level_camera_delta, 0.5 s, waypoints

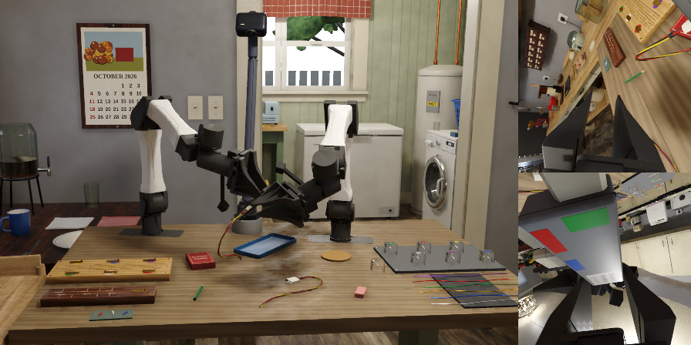R 10 339 1456, 90 23 -38, 41 -12 90, 44. L 0 343 1327, -86 38 -33, 25 89 37, 33. Camera 537, 0 19 98, 100 0 0

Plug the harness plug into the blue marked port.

R538528518490474530490 L536527469497489481500
